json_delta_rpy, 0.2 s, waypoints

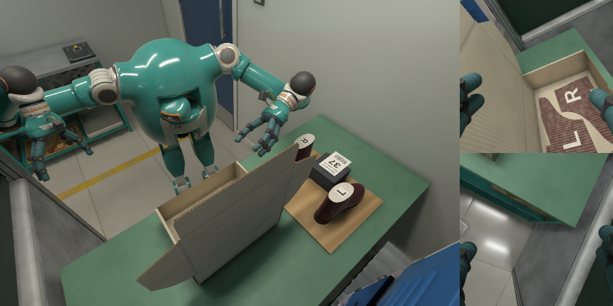R 307 -389 310, 39 0 -92, 64 -72 27, 122, tips 0 -70 147, 12 69 148, -12 69 148. L 501 109 347, 27 -87 -42, -89 -5 -46, 107, tips 0 63 146, 12 -61 147, -12 -61 147. Base. Camera 886 -110 808, -61 25 -75, 41 91 -3

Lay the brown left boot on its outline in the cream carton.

{"right": {"position": {"x": 7.3, "y": 26.6, "z": -1.0}, "rotation": {"roll": 2.1, "pitch": 0.7, "yaw": 0.0}, "grip": 0.89, "thumb": {"thumb_x": 0.0, "thumb_y": -1.0, "thumb_z": 0.0}, "index": {"index_x": 0.0, "index_y": 0.0, "index_z": -1.0}, "middle": {"middle_x": 0.0, "middle_y": 0.0, "middle_z": -1.0}}, "left": {"position": {"x": 22.1, "y": 37.5, "z": 7.1}, "rotation": {"roll": 14.0, "pitch": -3.6, "yaw": 7.6}, "grip": 0.73, "thumb": {"thumb_x": 0.0, "thumb_y": -6.0, "thumb_z": 0.0}, "index": {"index_x": 0.0, "index_y": 11.0, "index_z": 0.0}, "middle": {"middle_x": 0.0, "middle_y": 11.0, "middle_z": 0.0}}}
